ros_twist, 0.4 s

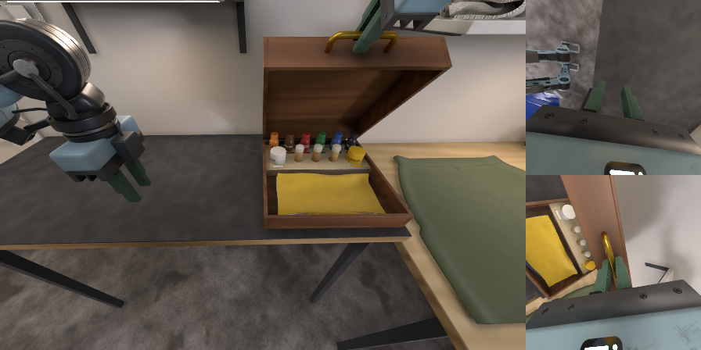R 577 -157 330, 69 0 -72, 72 1 69, 10. L 457 239 113, 0 -1 -100, 100 1 0, 30. Base. Head 0 43. Camera 229 0 361, 73 0 -68, 0 -100 0

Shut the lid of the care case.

right_twist: {linear: {x: -0.093, y: 0.000, z: -0.063}, angular: {x: 0.01, y: 0.16, z: -0.01}}
right_gripper: {position: 0.007}
left_twist: {linear: {x: 0.000, y: 0.000, z: 0.000}, angular: {x: 0.00, y: 0.00, z: 0.00}}
left_gripper: {position: 0.030}
cmd_vel: {linear: {x: 0.000, y: 0.000}, angular: {z: 0.000}}
head: {pan: 0.00, tilt: 0.00}
